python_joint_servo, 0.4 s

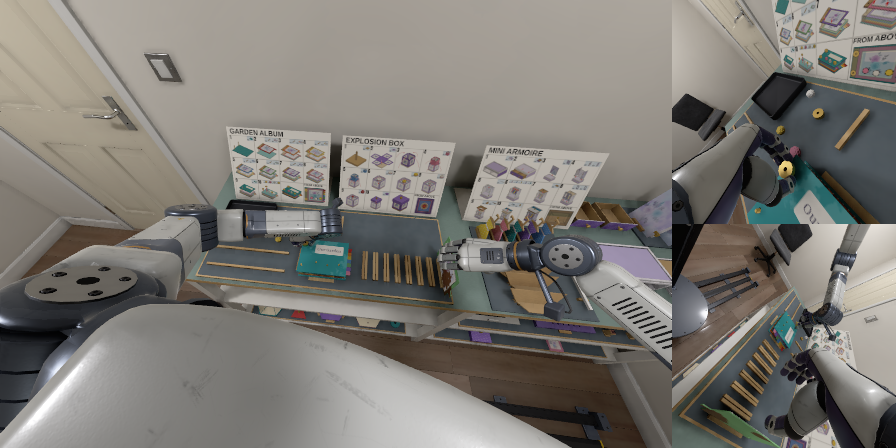R joints 40 60 -57 111 91 -55 -77, 469 -189 222, 35 7 -93, -25 97 -2, 60, tips 15 9 125, 21 84 125, 4 84 125, -12 85 122, -27 87 109. L joints 43 37 -78 93 30 -105 144, 465 275 72, 0 1 -100, -6 -100 -1, 18, tips 14 -31 124, 23 -62 125, 6 -65 125, -10 -43 56, -22 -42 51. Torso joints 820. Base. Head 21 55. Camera 117 26 771, 54 20 -82, 36 -93 0
right.servo_j([0.706, 1.040, -0.990, 1.929, 1.588, -0.962, -1.335])
right.gripper.move(0.060)
right.move_thumb(0.015, 0.009, 0.125)
right.move_index(0.021, 0.084, 0.125)
right.move_middle(0.004, 0.084, 0.125)
right.move_ring(-0.012, 0.085, 0.122)
right.move_little(-0.027, 0.087, 0.109)
left.servo_j([0.742, 0.652, -1.363, 1.615, 0.518, -1.827, 2.507])
left.gripper.move(0.018)
left.move_thumb(0.014, -0.031, 0.124)
left.move_index(0.023, -0.062, 0.125)
left.move_middle(0.006, -0.065, 0.125)
left.move_ring(-0.010, -0.043, 0.056)
left.move_little(-0.022, -0.042, 0.051)
torso.move(0.820)
base.move(0.000, 0.000, 0.000)
head.move(0.364, 0.958)

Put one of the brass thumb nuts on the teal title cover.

right.gripper.move(0.059)
right.move_middle(0.004, 0.084, 0.126)
left.servo_j([0.737, 0.664, -1.372, 1.629, 0.505, -1.803, 2.493])
left.gripper.move(0.003)
left.move_thumb(0.016, -0.043, 0.120)
left.move_index(0.022, -0.055, 0.123)
left.move_middle(0.006, -0.060, 0.123)
left.move_ring(-0.011, -0.043, 0.056)
left.move_little(-0.021, -0.041, 0.051)
head.move(0.363, 0.958)
